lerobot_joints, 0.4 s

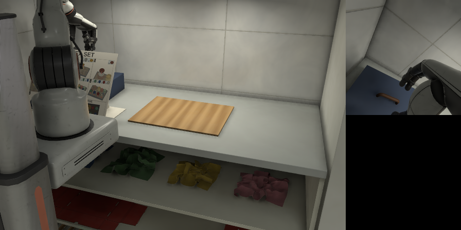R joints -38 35 78 -49 53 48, 682 399 219, -3 -2 -100, 100 -7 -2, 69, tips 21 21 176, 34 112 178, 9 112 178, -14 57 94, -30 55 85. Torso joints 572. Base. Camera -620 -633 580, 84 36 -40, 39 -92 0
{"j1.pos": -38.4, "j2.pos": 35.1, "j3.pos": 77.9, "j4.pos": -48.7, "j5.pos": 52.8, "j6.pos": 48.2, "grip.pos": 51, "thumb_x.pos": 21.0, "thumb_y.pos": 21.4, "thumb_z.pos": 176.4, "index_x.pos": 33.7, "index_y.pos": 111.9, "index_z.pos": 178.3, "middle_x.pos": 9.5, "middle_y.pos": 112.0, "middle_z.pos": 178.0, "ring_x.pos": -13.7, "ring_y.pos": 57.0, "ring_z.pos": 93.7, "little_x.pos": -30.0, "little_y.pos": 55.1, "little_z.pos": 84.8, "t1.pos": 571.9, "forward.pos": 0.0, "left.pos": 0.0, "turn_left.pos": 0.0}

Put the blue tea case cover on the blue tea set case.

{"done": true}
